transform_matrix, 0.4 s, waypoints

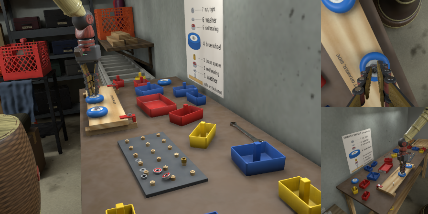R 455 245 92, 0 0 -100, -86 51 0, 12. Base. Camera 274 -958 387, 34 88 -31, 92 -39 -7
matrix: -0.514 -0.858 0.001 0.455 -0.858 0.514 -0.002 0.245 0.001 -0.002 -1.000 0.092; gripper: 0.012
base: 0.000 0.000 0.000

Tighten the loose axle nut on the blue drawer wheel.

matrix: -0.988 -0.152 -0.002 0.455 -0.152 0.988 -0.004 0.245 0.003 -0.004 -1.000 0.092; gripper: 0.009
